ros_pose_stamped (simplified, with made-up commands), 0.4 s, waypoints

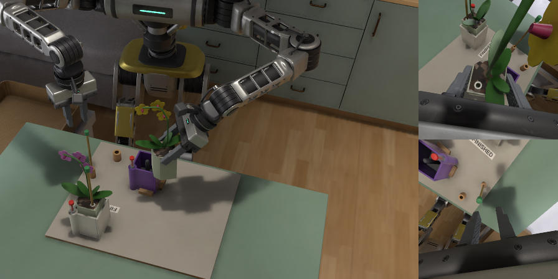R 473 -131 221, 0 0 -100, 66 -75 0, 29. L 522 105 195, 22 -67 -71, -95 -31 0, 58. Base. Camera 1406 252 1120, -71 -3 -70, -11 99 7
right_pose: {position: {x: 0.4730, y: -0.1309, z: 0.2210}, orientation: {x: -0.935, y: -0.355, z: -0.002, w: 0.002}}
right_gripper: {position: 0.0287}
left_pose: {position: {x: 0.5222, y: 0.1048, z: 0.1947}, orientation: {x: 0.748, y: -0.544, z: 0.308, w: 0.222}}
left_gripper: {position: 0.0579}
base: {forward: 0.0000, left: 0.0000, turn_left: 0.000}

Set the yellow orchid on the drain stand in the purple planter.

right_pose: {position: {x: 0.4730, y: -0.1313, z: 0.2209}, orientation: {x: -0.935, y: -0.356, z: -0.002, w: 0.002}}
left_pose: {position: {x: 0.4791, y: 0.0554, z: 0.1892}, orientation: {x: 0.612, y: -0.693, z: 0.251, w: 0.285}}
left_gripper: {position: 0.0552}
base: {forward: 0.0000, left: -0.0001, turn_left: 0.000}
